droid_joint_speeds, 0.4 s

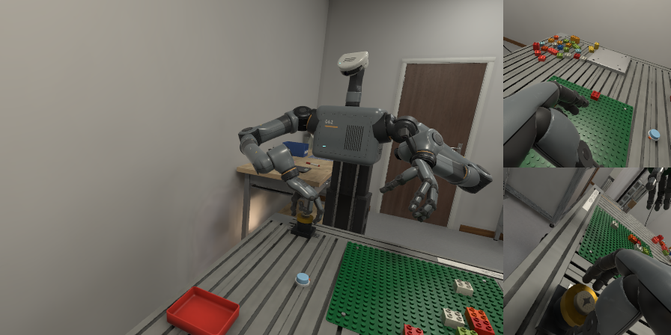R joints 56 44 -62 86 -81 58 129, 495 21 67, -1 1 -100, -4 100 1, 66, tips 17 6 124, 27 88 125, 6 88 124, -13 40 67. L joints -10 58 2 142 31 -74 107, 512 291 202, 44 -51 -73, -65 -75 13, 96, tips 17 13 122, 29 -106 123, 6 -107 125, -18 -107 121. Torso joints 775. Base. Camera 1311 360 426, -79 -56 -23, -59 81 6

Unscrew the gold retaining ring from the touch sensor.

[0.00, 0.00, 0.00, 0.00, 0.00, -0.01, -0.01, 0.38, 0.000, 0.013, 0.000, -0.001, -0.009, 0.000, 0.000, -0.014, 0.000, 0.000, 0.000, -0.003, 0.00, 0.00, 0.00, 0.00, 0.00, 0.00, 0.00, 0.00, 0.000, 0.000, 0.000, 0.000, 0.000, 0.000, 0.000, 0.000, 0.000, 0.000, 0.000, 0.000, 0.000, 0.000, 0.000, 0.000]
